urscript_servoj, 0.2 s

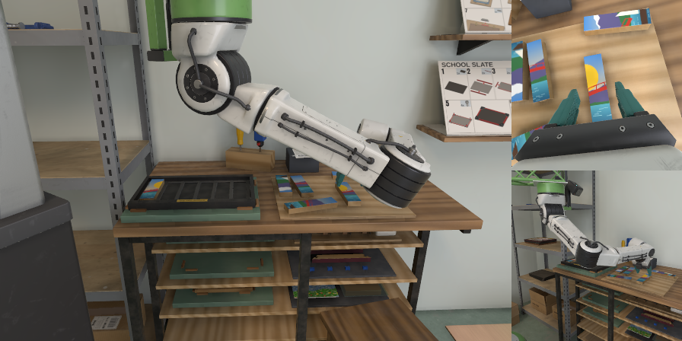R joints 76 64 -92 93 -104 56 -21, 857 -109 919, 47 34 -82, 58 -82 -1, 66. Torso joints 470. Base. Camera -200 -433 1335, 79 51 -34, 54 -84 0
servoj([1.3201, 1.1187, -1.6050, 1.6254, -1.8123, 0.9832, -0.3648])
rq_move(77)
set_torso([0.470])
set_base([0.000, 0.000, 0.0000])

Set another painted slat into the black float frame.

servoj([1.2859, 1.0903, -1.6182, 1.5734, -1.8331, 0.9499, -0.3802])
set_base([0.000, 0.000, -0.0006])
